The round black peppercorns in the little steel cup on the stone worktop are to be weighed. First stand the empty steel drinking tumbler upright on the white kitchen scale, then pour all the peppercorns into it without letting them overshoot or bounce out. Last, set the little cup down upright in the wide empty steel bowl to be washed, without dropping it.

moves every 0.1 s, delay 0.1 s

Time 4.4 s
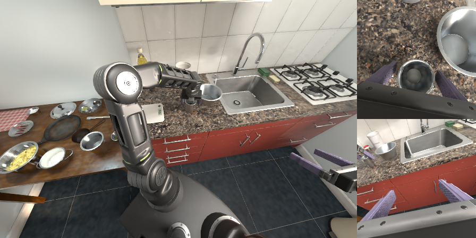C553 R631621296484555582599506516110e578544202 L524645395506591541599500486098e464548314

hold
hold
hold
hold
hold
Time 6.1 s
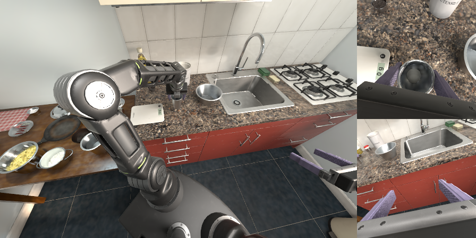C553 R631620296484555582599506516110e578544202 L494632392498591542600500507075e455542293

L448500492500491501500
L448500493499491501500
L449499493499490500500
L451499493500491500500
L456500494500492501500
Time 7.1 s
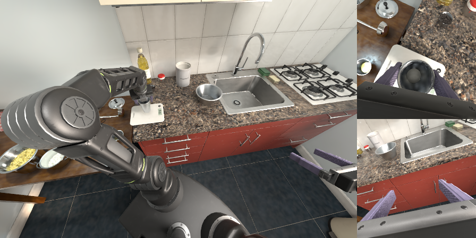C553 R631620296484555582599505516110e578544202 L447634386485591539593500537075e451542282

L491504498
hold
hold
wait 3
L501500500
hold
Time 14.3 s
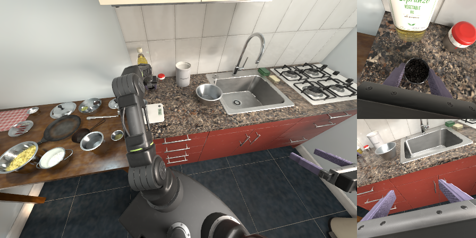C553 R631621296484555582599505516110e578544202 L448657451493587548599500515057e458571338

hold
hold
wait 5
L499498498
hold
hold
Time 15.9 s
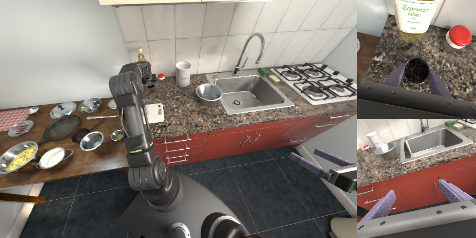C553 R631621296484555582599505516110e578544202 L448649448492587548599500516057e458564333

L501459477500497500500
L502462467500495500500
L503468459499493500500
L502471455499492500500
L502473453499492499500
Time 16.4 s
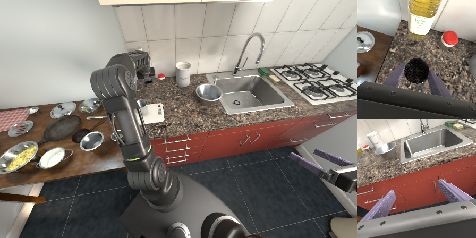C553 R631621296484555582599506516110e578544202 L449630431487587548597500526057e457550314

L502476451499490500500
L502480451499488500500
L502489451499486499500
L502497453499484497500
L503502459499485494500e497496473
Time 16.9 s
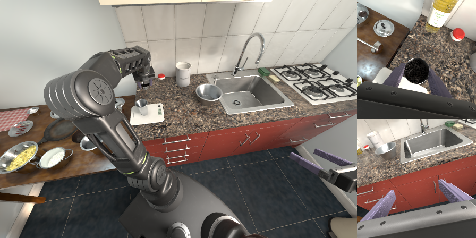C553 R631621296484555582599506516110e578544202 L450620405479587544589499546057e451543292

L503505466499487491500
L503506472498489490500
L504506477499490490500
L503505480499492491500
L502504482499493492500
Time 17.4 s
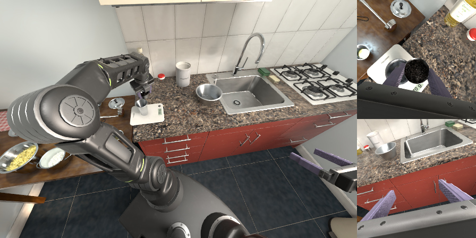C553 R631620296484555582599506516110e578544202 L452623389484591538575486565057e450542281

L501503485499494494500
L501502488500496496500
L501501493500498497500
hold
hold
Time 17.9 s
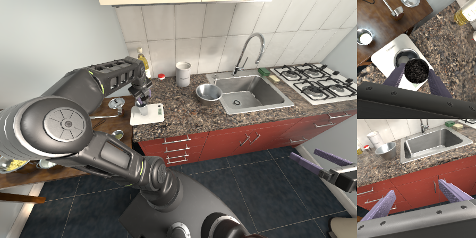C553 R631620297484555582599505516110e578544202 L453624383489592537568480571057e449542277

hold
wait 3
L499500500
hold
hold
hold
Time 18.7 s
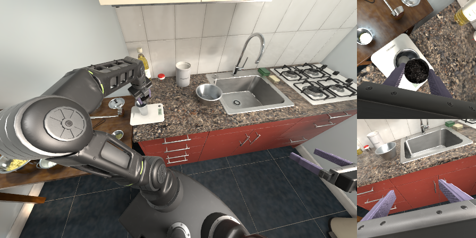C553 R631620296484555582599505516110e578544202 L453625383490593537568480570057e449542277

L502502501500497497500
L503505502500493493500
L502503502500490490500
L500500501500489488500
L500498500500488488500
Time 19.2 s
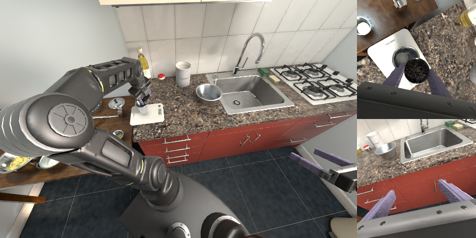C553 R631620296484555582599505516110e578544202 L454626384496593535557473578057e449542278

L500497501500488488500
L499497501500488487500
L499498501500488487500
L499498501500488487500
L499497501500489487500
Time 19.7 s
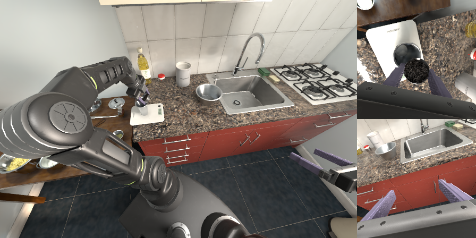C553 R631620296484555582599505516110e578544202 L454625385512593536526462589057e448543278

L499498501500489487500
L499498501500488488500
L499498501500488488500
L498498501500488487500
L498498501500488487500
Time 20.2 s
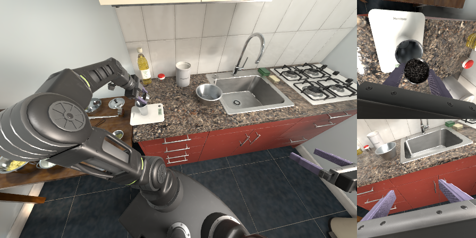C553 R631620296484555582599505516110e578544202 L453624386526588540495460592057e447543278

L498498501500488488500
L498498500500490489500
L498498500500491490500
L499499500502495490500
L499499499504499491500
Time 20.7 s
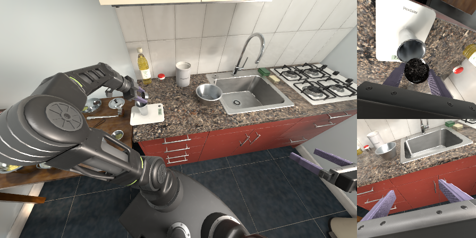C553 R631620296484555582599505516110e578544202 L452623387535582545472463589057e446544277

L499499498505500492500
L499499498505500492500
L499499499505500493500
L499500499504500493500
L499499499504500494500
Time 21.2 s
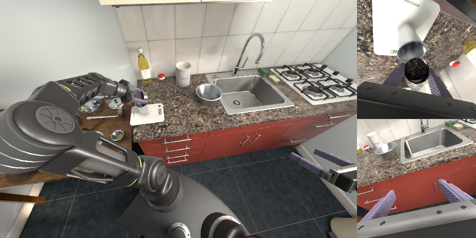C553 R631620296484555582599505516110e578544202 L452623386547571552466460585057e442545275

L499499499504500494500
L499500499504500494500
L499500499503500494500
L499499499503500494500
L499499499504500495500
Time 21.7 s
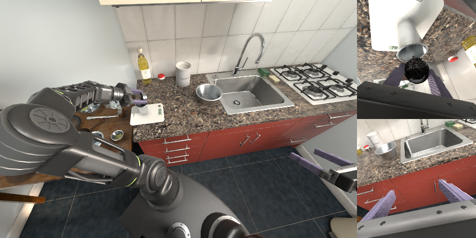C553 R631620296484555582599505516110e578544202 L451623386555561557461459582057e440547275

L499500499504500495500
L499500499504500494500
L499500499503500494500
L498499499503500494500
L499499498504500494500
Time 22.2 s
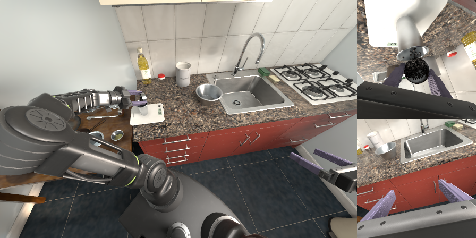C553 R631620296484555582599505516110e578544202 L451623386561552560457458580057e437548275

L499499498504500494500
L499499499503500494500
L498499499503500494500
L498499499504500494500
L498499498504500494500
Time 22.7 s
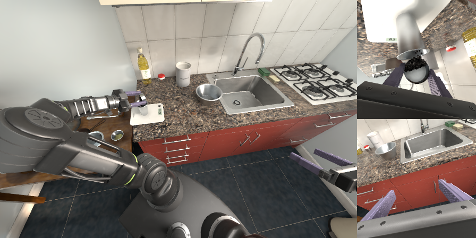C553 R631620296484555582599505516110e578544202 L450623385566539564451458576057e433551277

L499498498504500493500
L499498498505500493500
L498499498505500492500
L497499498505500491500
L498499498506500491500
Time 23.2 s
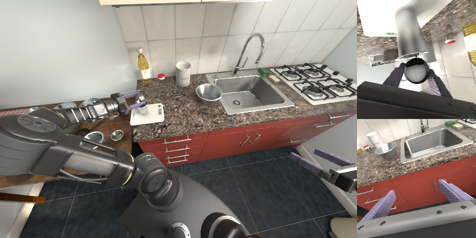C553 R631620296484555582599505516110e578544202 L449623384571524566446459573057e427555276

L498499498506500490500
L497499498506500490500
L497499498506500490500
hold
L500499500501500498500
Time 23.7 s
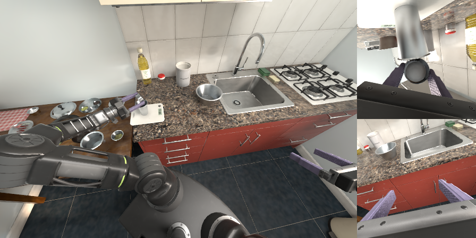C553 R631620296484555582599505516110e578544202 L447622383573503568438462569057e415567273

hold
hold
hold
hold
hold
